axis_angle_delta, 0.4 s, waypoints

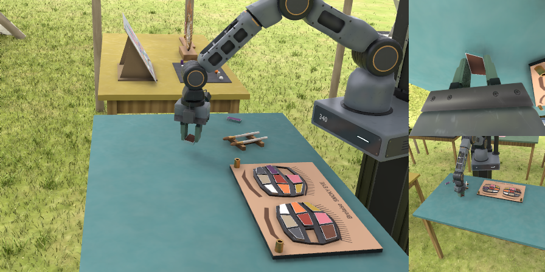R 571 -177 858, 0 0 -100, -76 65 0, 30. Base. Camera 1180 1017 1441, -44 -80 -40, -89 46 5

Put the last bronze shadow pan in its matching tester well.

position: -9.2 11.8 1.2; rotation: 0.01 -0.01 1.00 17.3; gripper: 0.0
base: 0.0 0.0 0.0
